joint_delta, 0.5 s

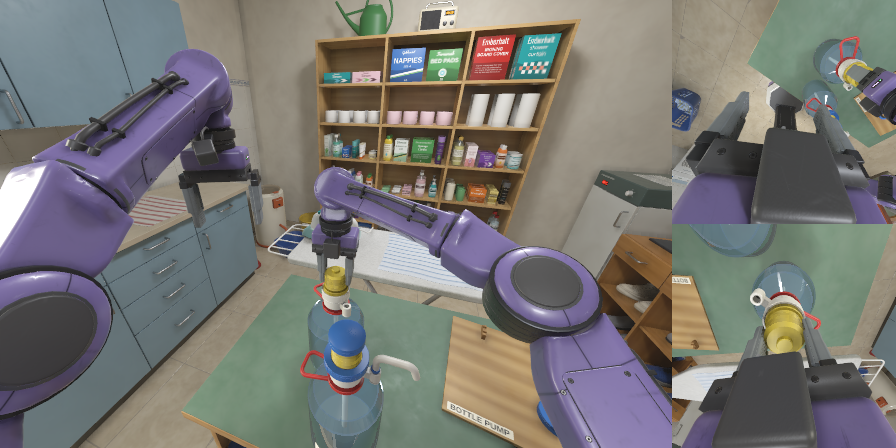R joints 120 8 67 53 -18 -116 -81, 599 -68 275, 0 0 -100, 34 94 0, 51. L joints 136 -6 22 22 51 -151 78, 574 132 449, 0 0 -100, 0 -100 0, 94. Torso joints 712. Base. Camera 141 -11 639, 89 -11 -44, -12 -99 0

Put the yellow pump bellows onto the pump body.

R499505498514487516497495 B500500500
